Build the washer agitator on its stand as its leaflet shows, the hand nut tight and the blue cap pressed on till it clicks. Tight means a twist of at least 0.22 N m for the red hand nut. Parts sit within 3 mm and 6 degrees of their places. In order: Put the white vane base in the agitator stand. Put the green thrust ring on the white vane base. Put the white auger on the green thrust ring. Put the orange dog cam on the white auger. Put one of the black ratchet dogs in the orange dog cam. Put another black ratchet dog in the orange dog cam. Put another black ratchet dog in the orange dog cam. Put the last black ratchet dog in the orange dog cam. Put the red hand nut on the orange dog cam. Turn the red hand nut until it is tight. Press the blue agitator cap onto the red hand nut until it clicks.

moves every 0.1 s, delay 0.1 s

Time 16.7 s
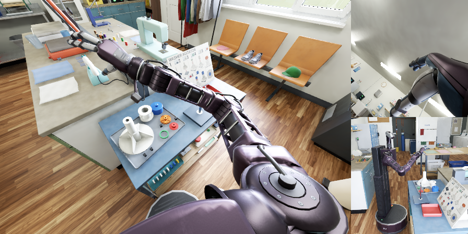C552 R439545336408530527469405501081t513489603i520589604m505590605r492533556l482533550e545582321 E478551

R514592527438507486500e515525483
R516586514444506487500e514522484
R517577503450505488500e512518485
R517566496457505489500e511514487
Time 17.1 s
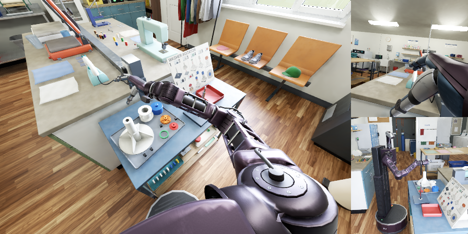C552 R445583346418557496458445572081t513489603i520589604m505590605r492533556l482533550e551593314 E478551

R516555491464504490500e510511489
R513543490471503492500e508509491
R510531490478503494500
R507520493486502496500
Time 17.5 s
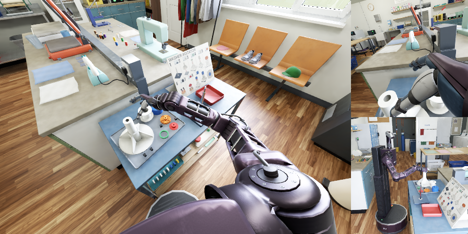C552 R451604342424558471458490590081t513489603i520589604m505590605r492533556l482533550e555598309 E478551

R503510495493501498500
R501503498498500499500
hold
hold
hold
